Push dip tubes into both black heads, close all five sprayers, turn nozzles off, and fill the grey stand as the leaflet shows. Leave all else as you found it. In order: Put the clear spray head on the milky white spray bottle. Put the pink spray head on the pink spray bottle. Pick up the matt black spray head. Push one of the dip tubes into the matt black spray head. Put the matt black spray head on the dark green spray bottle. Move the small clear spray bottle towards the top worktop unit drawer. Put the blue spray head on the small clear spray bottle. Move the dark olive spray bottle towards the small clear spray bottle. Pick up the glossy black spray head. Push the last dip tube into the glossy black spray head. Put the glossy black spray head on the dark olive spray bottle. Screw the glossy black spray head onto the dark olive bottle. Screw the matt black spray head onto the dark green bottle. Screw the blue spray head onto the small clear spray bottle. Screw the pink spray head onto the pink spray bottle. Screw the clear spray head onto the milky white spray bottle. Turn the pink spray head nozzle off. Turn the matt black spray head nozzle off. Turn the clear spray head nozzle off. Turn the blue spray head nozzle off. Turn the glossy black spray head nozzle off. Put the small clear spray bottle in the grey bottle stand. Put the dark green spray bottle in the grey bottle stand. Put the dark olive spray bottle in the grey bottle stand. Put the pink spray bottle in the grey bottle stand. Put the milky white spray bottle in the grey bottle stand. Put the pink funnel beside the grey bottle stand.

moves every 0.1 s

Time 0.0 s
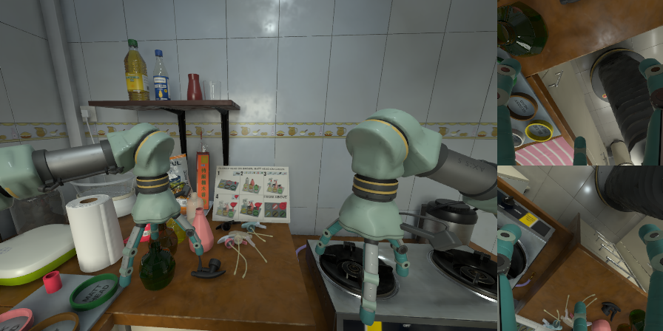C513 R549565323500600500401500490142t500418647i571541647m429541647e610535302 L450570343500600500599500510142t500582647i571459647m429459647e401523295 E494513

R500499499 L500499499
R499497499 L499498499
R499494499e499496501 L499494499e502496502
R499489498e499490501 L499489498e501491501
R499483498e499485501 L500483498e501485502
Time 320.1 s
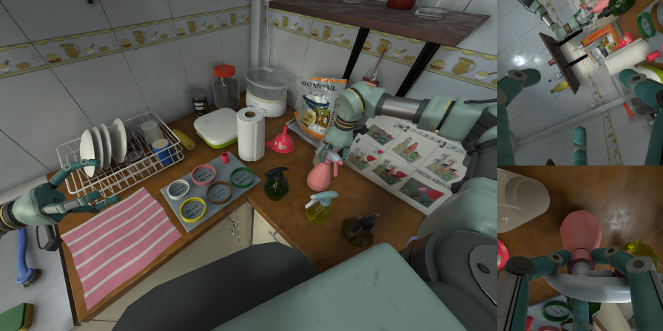C549 R574627372500600501460501408028t500479646i520511646m482512645e616554317 L411593317589500546500600500102t500559646i552470646m448471646e364587219 E478549

R501504497500570500500i478490489m517487491e498501502
R500503498499570501500
R500504498499570501500
R500504498499570500500
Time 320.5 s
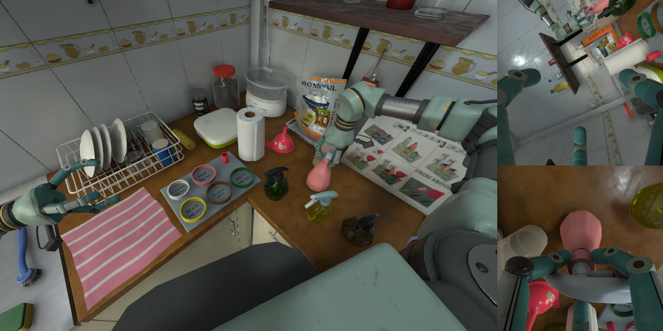C549 R574627372500600500406500465028t500479646i520512646m482512645e616554317 L411593317589500546500600500102t500559646i552470646m448471646e363587219 E478549

R500504498500570500500
R500504499500570500500
R501504499500570500500
R501503499500566500500
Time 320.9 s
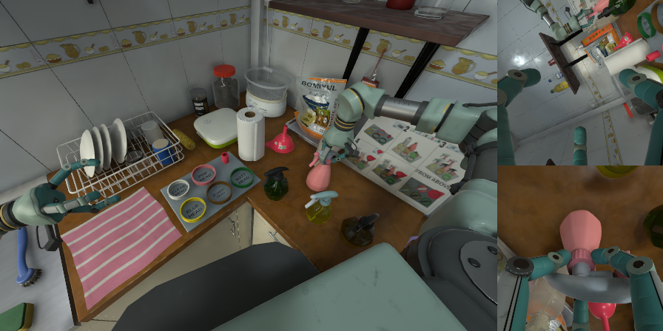C549 R573627372500600500410500543028t500479646i520512646m482512645e617556317 L411593317589500546500600500102t500559646i552470646m448471646e364588219 E478549

R501500499500548500500
R501496499
R501491499
R501485498500503500500
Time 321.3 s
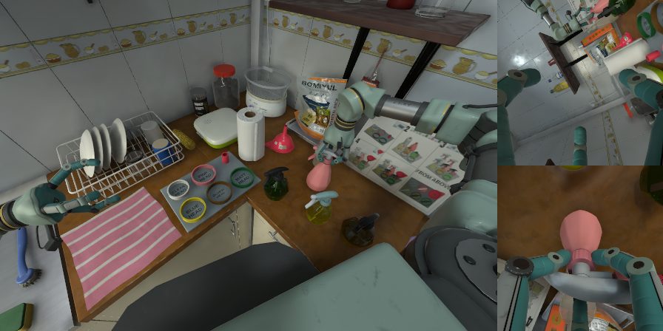C549 R574627371500600500434500576028t500479646i519513646m481511646e617557316 L411593317589500546500600500102t500559646i552470646m448471646e363587219 E478549

R500478498t500517492i479488489m520488489
R500475498
R499479498
R499487499
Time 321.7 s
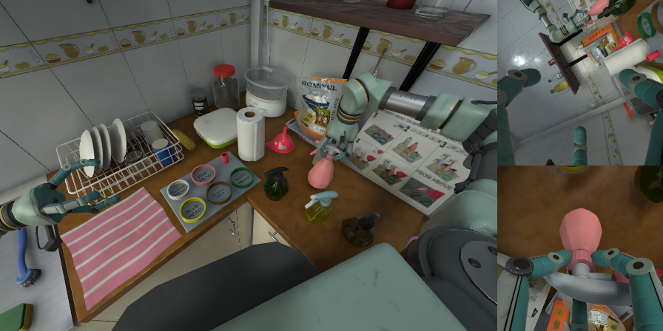C549 R574621371500600500436500577028t500479646i518513646m480510646e617555315 L411593316589500546500600500102t500559646i552470646m448471646e363587219 E478549

Ri480487489m521490489
hold
hold
hold
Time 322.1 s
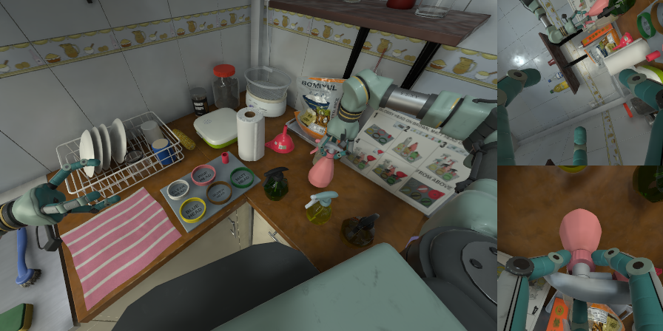C549 R573619371500600500436500576028t500479646i519513646m480511646e617554316 L411593316589500546500600500102t500559646i552470646m448471646e363587219 E478549

hold
hold
R497487495500494500500 L506501499t500508500i506496500m494496500
R492477492500486500500i480486488m521490488 L512504500t500510500i508495500m492495500
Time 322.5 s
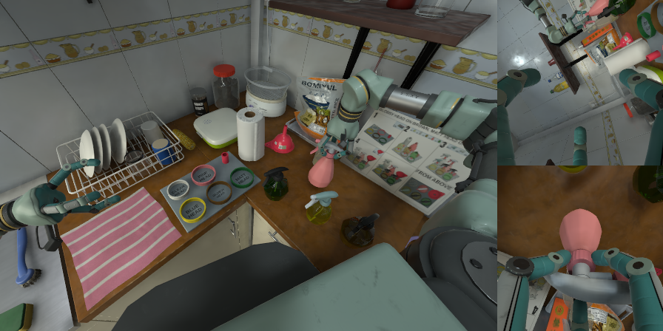C549 R573619371500600500435500576028t500479646i519513646m480511646e617554316 L411593316589500546500600500105t500561647i553470646m447470647e363587219 E478549

R485470486500473500500e498488502 L517507501e503505504
R478469482500462500500e497487503 L518507501e504508505
R474470478500455500500e495487505 L518507501
R473471477500453500500 L518507501
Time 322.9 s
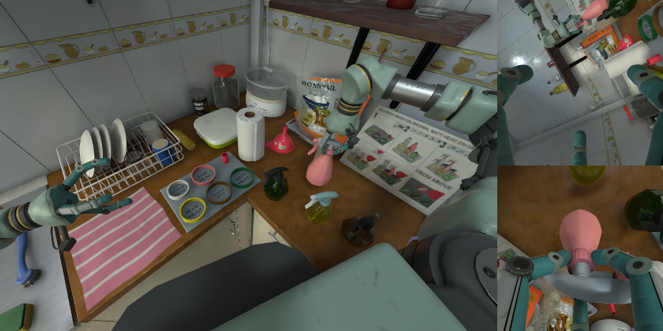C549 R567609366500600501411500546028t500479646i519512646m481511646e617550316 L417596317589500546500600500121t500569646i559466646m441466647e364590220 E478549

R473472476500452500500 L518507501
R473471476499452500500 L518507501
R472471477499451500500 L518507501
R472471477500452500500 L518507501
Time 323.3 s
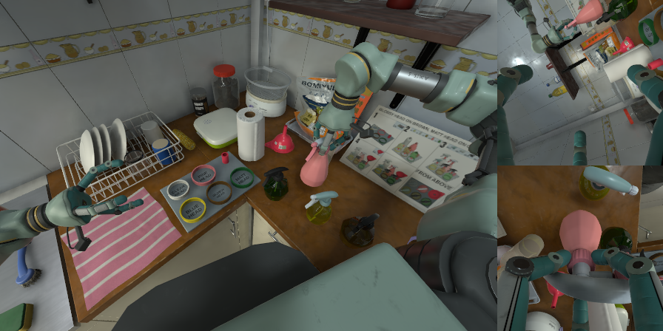C549 R558600359500600500400500491028t500479646i519512646m481511646e615547318 L423599318589500546500600500121t500569646i559466646m441466647e366592221 E478549

R473472477500452500500 L518507502
R473472476500452500500 L518507501
R473472476500452500500 L518507501
R473472476500451500500e484480512 L518507501
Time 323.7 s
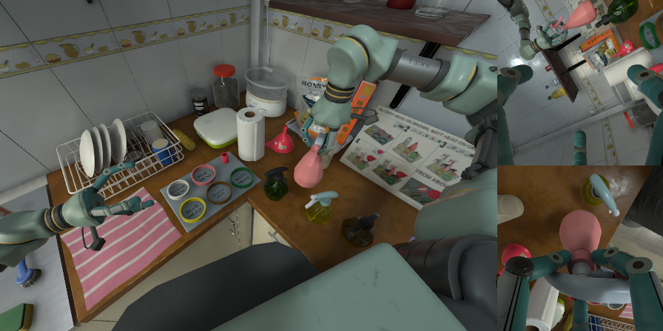C549 R549591351500600501420500439028t500479646i519512646m481511646e612542321 L429602319589500546500600500121t500569646i559466646m441466647e367595222 E478549

R473471477499452500500i480487489m520490490 L518507501
R473471477499452500500 L519507501
R473472477499452500500 L518507502
R473472476500452500500 L518507502
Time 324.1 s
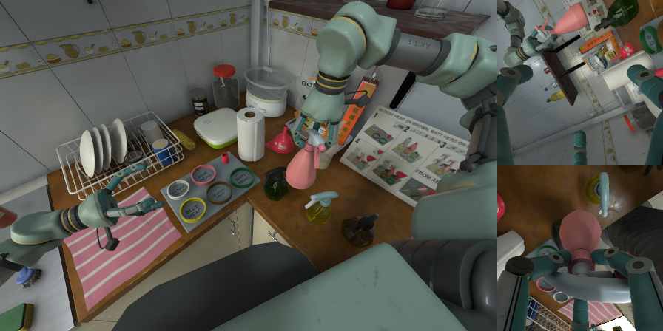C549 R540583344500600500465500406028t500479646i520512646m481512646e606536325 L436605320589500546500600500121t500569646i559466646m441466647e369598224 E478549

R472473477500451500500 L518507502
R470474477500452500500 L519507501
R467478479500452500500 L518507501
R464481481500452500500 L518507501
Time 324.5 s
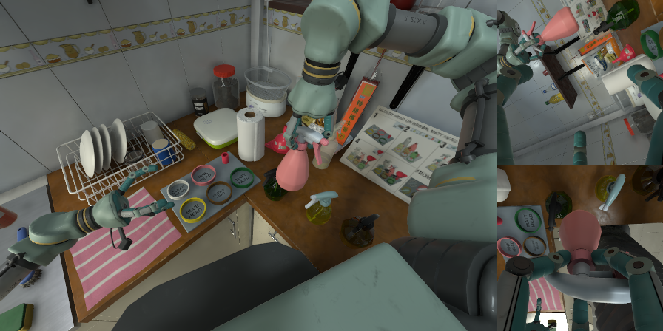C549 R530574337500600500521500402028t500479646i520512646m481512646e598528329 L442607321589500546500600500121t500569646i559466646m441466647e371601226 E478549

R462488484500452500500 L518507501
R460493487500452501500e462484515 L518507501
R459501491499452501500 L519507501
R459507495499452500500 L519507502
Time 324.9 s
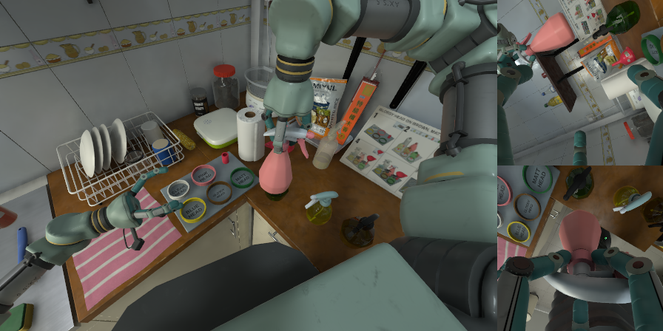C549 R516572333500600500570500429028t500479646i520512646m481512646e586523334 L448610322589500546500600500121t500569646i559466646m441466647e374604228 E478549

R459512498500452500500 L519507502
R460514500500452501500 L518507502
R461516501500451501500 L519507501
R461517502500451501500 L519507501
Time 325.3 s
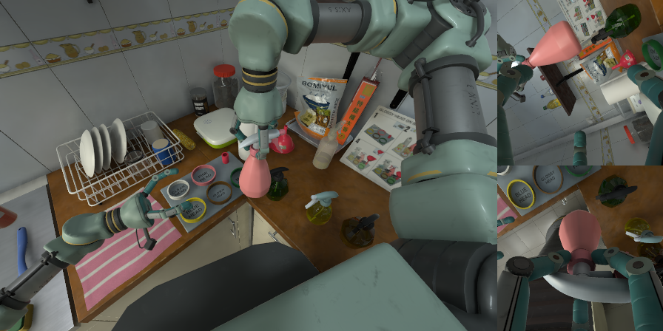C549 R504576332500600500596500471028t500479646i520512646m481512646e572522339 L453613323589500546500600500121t500569646i559466646m441466647e376606230 E478549

R461517502500452501500 L519506501
R462517502500452501500 L519506502
R462517502501452501500 L518507502
R464516501501454501500 L518507501
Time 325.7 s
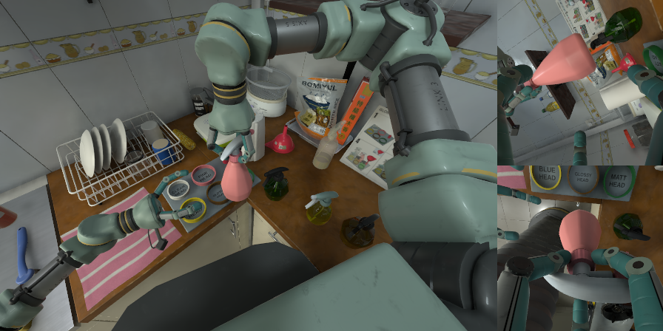C549 R489583334500600499594500534028t500479646i520512646m481512646e559523342 L460616324589500546500600500121t500569646i559466646m441466647e379609233 E478549

R474511501501467500500 L513504500
L507501500500499500500
R497500499 L503499499
R501499498500499501500
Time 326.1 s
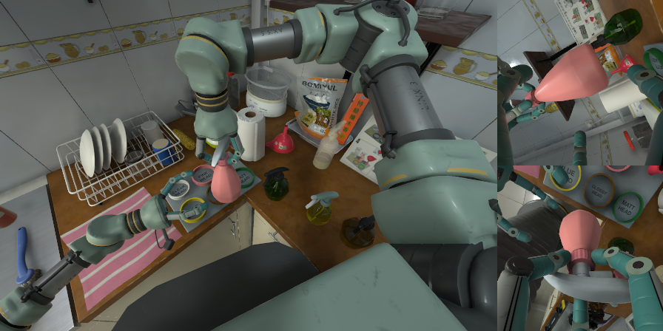C549 R483587334500600500581500559028t500479646i520512646m481512646e552524343 L464617324588500547500600500121t500569646i559466646m441466647e381610233 E478549

hold
hold
hold
hold
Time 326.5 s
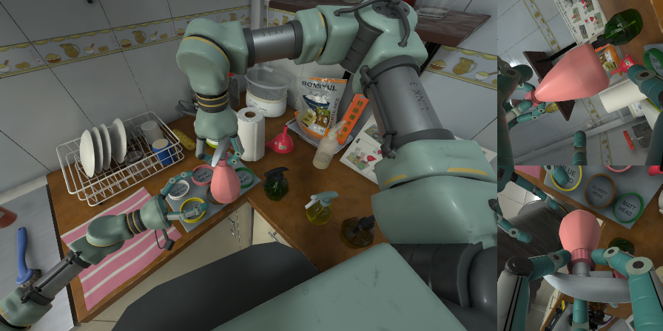C549 R482587334500600500581500559028t500479646i520512646m481512646e552524343 L463617324588500547500600500121t500569646i559466646m441466647e380611233 E478549

Ri479486488m520491489 L516498507
L531498515
L541497520
L540498520500500501500
